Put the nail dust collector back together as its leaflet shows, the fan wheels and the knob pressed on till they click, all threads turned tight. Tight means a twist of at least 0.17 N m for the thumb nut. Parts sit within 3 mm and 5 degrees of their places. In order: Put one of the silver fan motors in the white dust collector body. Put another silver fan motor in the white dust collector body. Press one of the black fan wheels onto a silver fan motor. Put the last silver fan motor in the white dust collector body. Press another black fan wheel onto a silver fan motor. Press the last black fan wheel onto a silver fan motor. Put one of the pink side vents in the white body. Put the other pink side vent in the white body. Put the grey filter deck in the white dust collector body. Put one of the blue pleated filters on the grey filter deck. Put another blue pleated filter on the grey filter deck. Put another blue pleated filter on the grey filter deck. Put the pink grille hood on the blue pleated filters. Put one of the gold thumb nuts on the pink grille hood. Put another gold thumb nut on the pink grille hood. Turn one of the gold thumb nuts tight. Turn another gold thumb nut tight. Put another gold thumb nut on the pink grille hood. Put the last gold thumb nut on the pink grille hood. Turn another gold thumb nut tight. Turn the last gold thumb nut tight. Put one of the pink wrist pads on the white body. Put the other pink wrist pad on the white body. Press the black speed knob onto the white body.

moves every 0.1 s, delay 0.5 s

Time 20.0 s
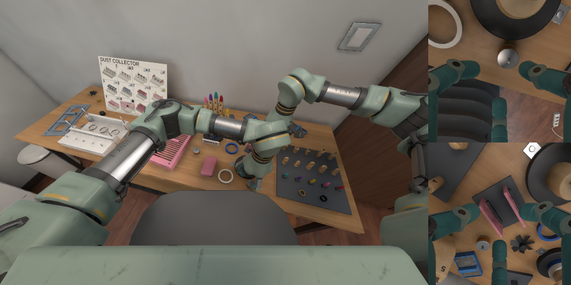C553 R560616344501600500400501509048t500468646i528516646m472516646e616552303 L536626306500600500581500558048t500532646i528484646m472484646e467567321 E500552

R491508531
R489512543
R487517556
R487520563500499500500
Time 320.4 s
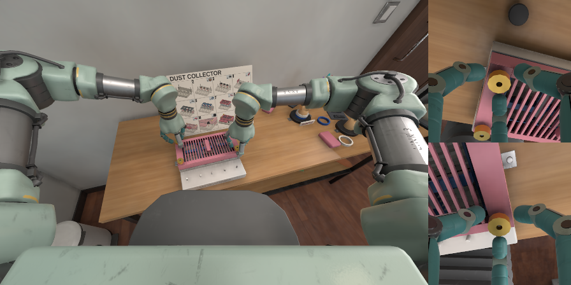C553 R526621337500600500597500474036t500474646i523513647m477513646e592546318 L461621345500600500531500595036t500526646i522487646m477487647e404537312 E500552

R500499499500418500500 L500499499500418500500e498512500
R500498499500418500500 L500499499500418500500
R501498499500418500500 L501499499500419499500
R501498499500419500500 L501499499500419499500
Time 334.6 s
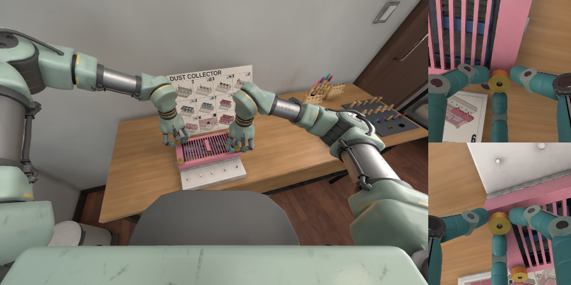C553 R526621337500600500416500553030t500477645i520511646m480511646e592573315 L462621345500600500443500418030t500524646i519488646m480488646e409527312 E500552

R500498499500443500500 L500499499500443500500
R500499499500429500500 L500498499501429500500
R500499499501422500500 L500498499501422500500e499505501
R500499499501420500500 L500498498500420500500
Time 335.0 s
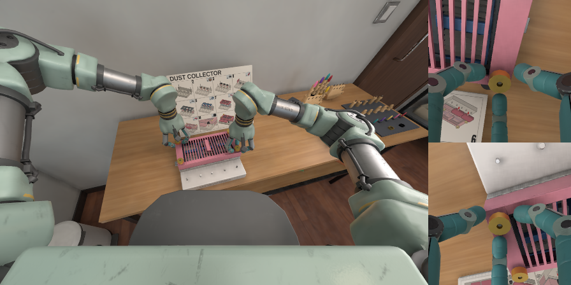C553 R526621337500600500415500552035t500474646i523513647m478513646e592573315 L462621345500600500444500417036t500526646i522487646m478487646e409527312 E500552

R500499498501419500500 L500499498500419499500
R500499499500419500500 L500499499500419499500
R500499498500419500500 L500499499500418499500
R500498499500419500500 L500499499500418500500
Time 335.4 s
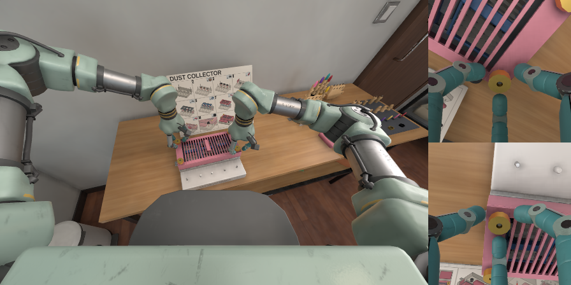C553 R526621337500600500400500493036t500474646i523513647m477513647e593567316 L461621345500600501503501400036t500526646i523487646m477487646e409528312 E500552

R500498499500418500500 L500499499500418500500e499507501
R501498499500418500500 L500499499500418500500
R501499499500418500500 L500498499501418500500
R501499499500419500500 L500498499501418500500
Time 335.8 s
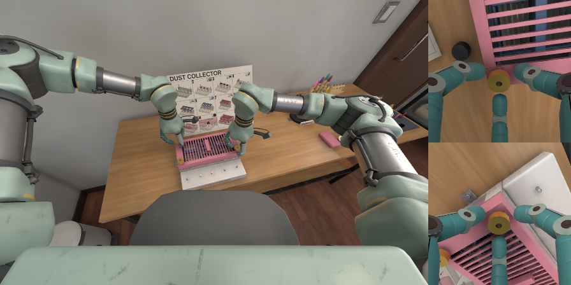C553 R526621337500600500438500422036t500474646i523513647m477513647e593560317 L461621345500600500575500434036t500526646i523487646m477487646e407530312 E500552

R500499499501419500500 L500498498501419500500
R500498499501419500500 L501499498500419499500
R500498499501418500500 L500499498500419499500
R500498498500418500500 L500499499500418499500
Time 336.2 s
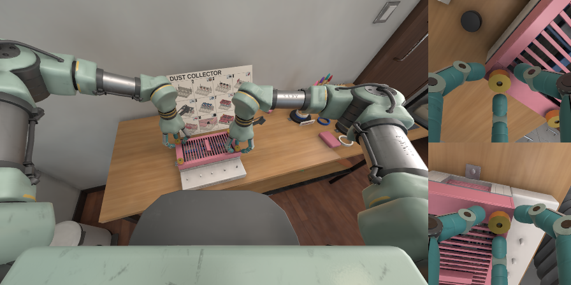C553 R526621337500600500516500401036t500474646i523513647m477513647e593553318 L461621345500600500599500512036t500526646i523487646m477487646e407532312 E500552

R500499499500418500500 L500499499500418499500
R500499499500419500500 L500499499500418500500e498511501
R500499499500419500500 L501499499500418500500
R500498499500419500500 L500498499500418500500
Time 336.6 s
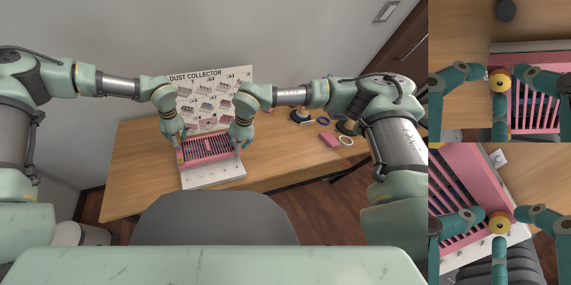C553 R526621337500600500584500445036t500474646i523513647m477513647e592547318 L462621345500600501558500581037t500526646i523487646m477487646e405535312 E500552

R501499499500418500500 L501499499500418500500
R501499499500418500500 L500499499500419499500
R501499499500418500500 L500499499500419499500
R500498499501418500500 L500499499500418499500e498513500
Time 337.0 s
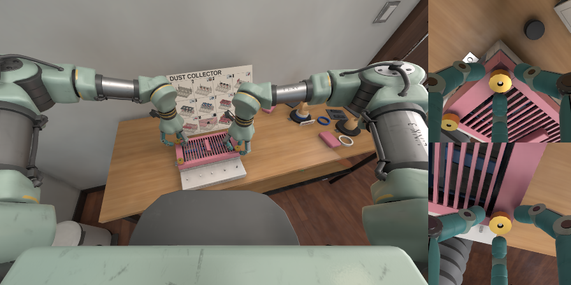C553 R526621337500600500597500525036t500474646i523513647m477513647e591541318 L461621345500600500479500598037t500526646i523487646m477487646e404538312 E500552

R500498499500419500500 L500499498500418500500
R500498499500419500500 L500498499500418500500
R501499498500429500500t500508500i495497500m505497500 L501498499500429500500t500495500i493504500m507504500
R500499499500448500500t500510500 L500498499500449500500i491505500m509505500
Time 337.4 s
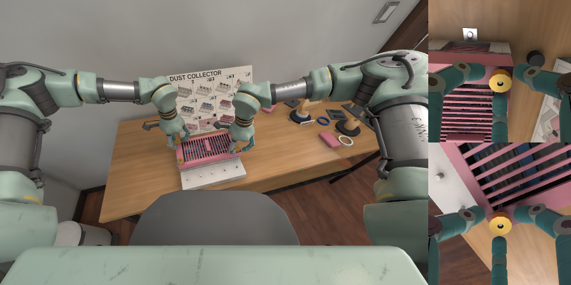C553 R526621337500600500546500589036t500474646i523513647m477513647e589537318 L461621345500600500413500550037t500526646i523487646m477487646e402543311 E500552

R500499499500469500500t500505500m506497499 L500499499500469500500t500495500i496502500m504502500
R500499499t500503500i495497499m506497499 L500499499t500495500i496502500m504502500
Rt500503499i496498498m505498498 Lt500495500i499500500m501500500
Rt500510495i488493493m512493493 Lt500498499i495503498m505503498
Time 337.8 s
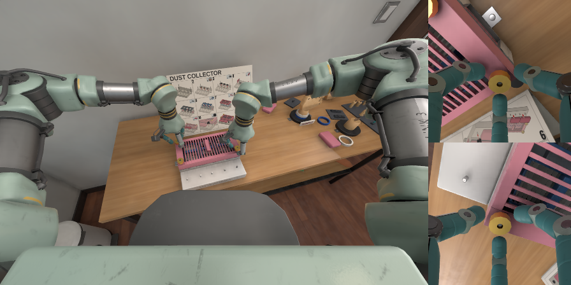C553 R526621337500600500467500594034t500475646i522513647m477512647e588533318 L461621345500600500404500471034t500525646i522488647m478488647e401546311 E500552

Rt500513494i485492492m516491491 Lt500492495i486508492m514509492
Rt500514493i484491491m517490490 Lt500484491i476513485m523514485
Rt500515492i483490490m518490489 Lt500481489i473515481m527516481
R500498499501504500500 L500499498500504500500t500481489i473515481
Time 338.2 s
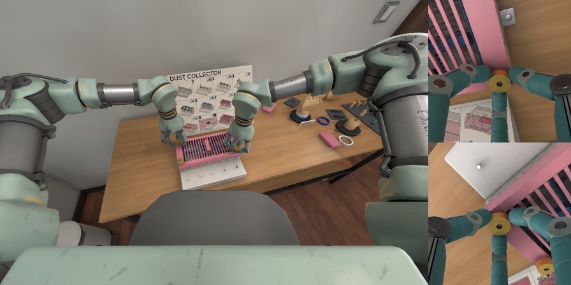C553 R526621337500600500443500582021t500481647i516509646m483509647e587532318 L461621345500600500416500446022t500518647i517491647m483490647e401547311 E500552

R500500499501512500500t500516492i482490489m519489488 L500500498500512500500
R500500499500527500500t500518491i479489487m522488486 L500500498500527500500
R500500499500547500500t500515492i482491489m519489488 L500500498500546500500i475516482
R500500499500563500500t500514493i483493491m517489490 L500500499500562500500
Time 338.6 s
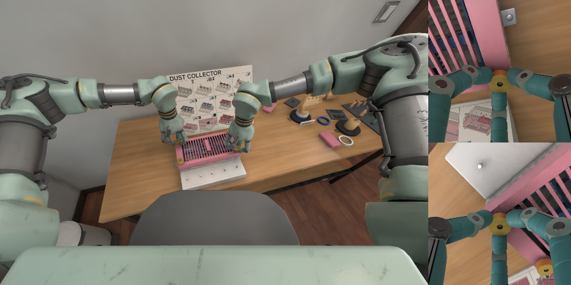C553 R526621336500600500443500582018t500483646i515508645m484509645e587532318 L462621345500600500416500446018t500517645i514491646m486491646e401548311 E500552

R500500499500574500500m516487490 L500500499500572501500
R500500499500579500500t500515492i481493489m517486488 L500500499500576501500
R501500499500581501500t500514493i482494491m516487490 L500500499501577501500
R501500499500581501500 L500499499500578500500e506486502
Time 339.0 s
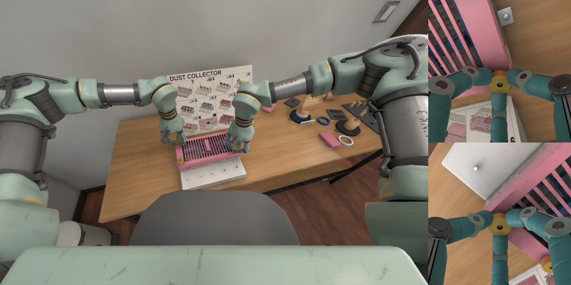C553 R526621337500600500461500592017t500484645i515506645m486510645e587533318 L462621345500600500407500464017t500517645i514491645m486491646e401547311 E500552

R501499499500581500500t500516491i479492488m519486487 L500499499500578500500
R501500499500581500500t500518490i477491486m521484485 L500499499500578501500
R501500499500582500500t500520488i474489483m524483482 L500499499501578501500i476517482m526516482
R501499498500582500500m524483483 L500499499501578501500
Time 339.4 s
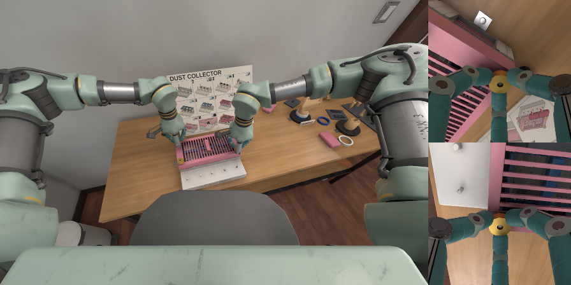C553 R526621337500600500536500593017t500484645i515507645m485509645e589536319 L462622345500600500407500537017t500517645i514491645m486491646e402543312 E500552

R501499498500582500500t500520489i474490484 L500499499500578501500
R501499498499581500500 L500499499500578501500
R501499498499581500500 L500499499500578501500
R501499497499581500500 L500499499500578500500
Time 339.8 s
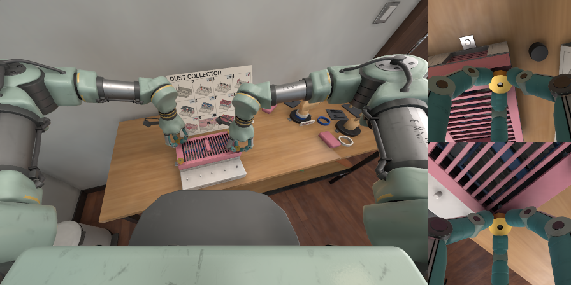C553 R526622337500600500593500537017t500484645i515507645m485509645e591541318 L462622345500600500461500592017t500517645i514492645m486491646e404539312 E500552

R501499497500582500500 L501499499500579500500
R500499497500582500500i474491484m523482483 L501499499500579500500m524517482e508490502
R500499497500582500500 L501499499500579500500
R500499497500581500500 L501499499500578500500
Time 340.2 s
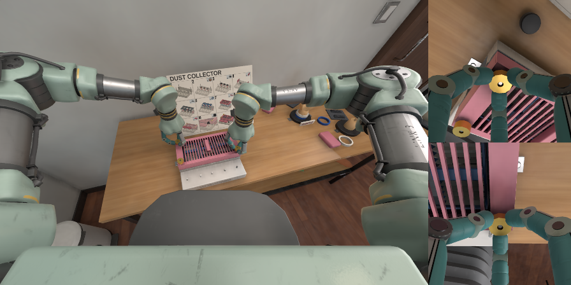C553 R526622337500600500590500456017t500484645i515507645m485509645e592546318 L461622345500600500538500592017t500517645i514492646m486491646e405536312 E500552

R500499497500581500500e501528498 L501499499500578500500
R499499497500581500500 L501499498500578500500
R499499498500581501500 L501499498500578500500
R499499498500581501500 L501499498500578500500
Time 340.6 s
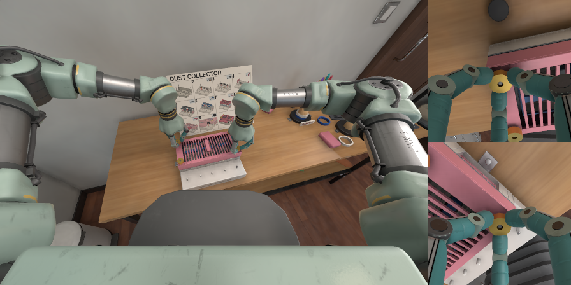C553 R526621337500600500528500404017t500484645i514507645m485509645e593552318 L461622345500600500593500537017t500517645i514492646m486492645e406533312 E500552

R499499498500581501500 L501499498500578501500
R499499498499582500500 L501499497500579501500i477519482m526515482
R499499498499582500500i473493484m523481483 L500499497500579501500
R499499499499582500500 L499499497500579500500t500481490i479519483m530511481
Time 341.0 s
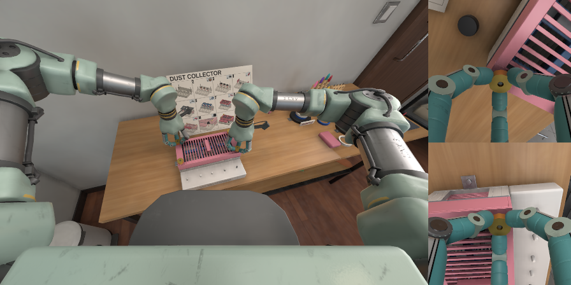C553 R526622337500600500448500414017t500484645i514507645m485509645e594560317 L461622345500600500592500460017t500517645i514492646m486492646e407530312 E500552

R499499499500582500500i471497484m520476482 L498499497500578500500
R499499499500569500500i471499484m518473482 L498499498500567500500i482520484m533506481
R499499499500548500500i470502485m517471482 L499499498500546500500i482524483m532502482
Ri470504485m515470482 Li485528482m531498483
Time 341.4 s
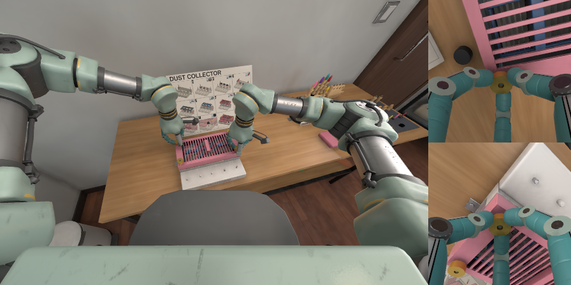C553 R526622336500600500402500480017t500485645i516504644m487512645e593567316 L462622345500600501535501406017t500517645i511492645m481496646e409529312 E500552

Rt501519489i473507487m515468482 Lt499482490i486532482m531496484
Ri474508488m514467482 Li487534481m531494484
Rt501520488i475506488m513466481 Lt499481489i487535480m530492485
Lt499482489i486536480m529490486
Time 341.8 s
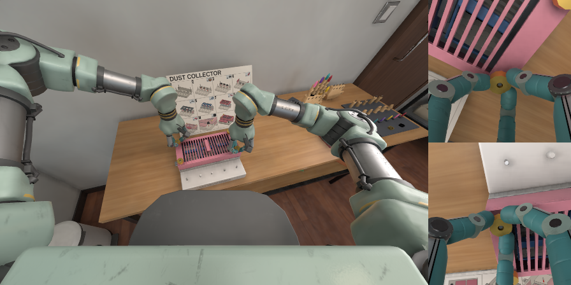C553 R526622336500600500414500551016t500485645i514499643m490516645e592574315 L462622345500600501466501406017t500516645i508485644m483503644e409528312 E500552

R503498501t500511495i488500495m510482492 Lt500491495i490519491m514498493
R503497501t500501500i500499500m501500500 L503496498t500501500i499500500m499501500
R503496501t500499500i502500500m499501500 L503496498500500501500t500502500i500499500m498500500
Rt500498500i502501500m497501500 Lt500503500i502499500m498498500
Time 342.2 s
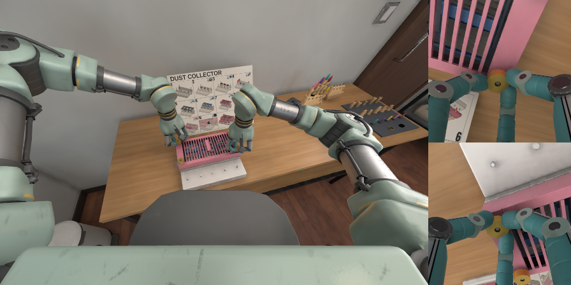C553 R526622336500600499419500559015t500484645i511505643m489515645e592574315 L461622345501600501458501409016t500516644i510485645m487504643e409528312 E500552

Rt500497499i501502499m496501500 Lt500503500i504499500m498497500
Rt500494500i505505500m492500501 Lt500507501i508499501m493492501
Rt500494500i506507501m491498501 Lt500507501i509502501m492487502
Rt500495501i507507502m493497501 Lt500504501i508503501m491486502
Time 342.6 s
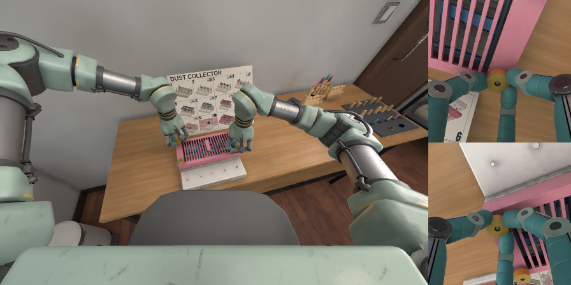C553 R526622336500600500419500559019t500482646i514505644m489517645e592574315 L461622345501600501457501409020t500518645i510483645m484504644e409528312 E500552

Ri504504502m496497501 Lt500502501i505504501m498489502
Li503502500m501495501
Rm499499500 L500499499500496500500i502501500
Rm499499500 L500498499500479500500m502500500
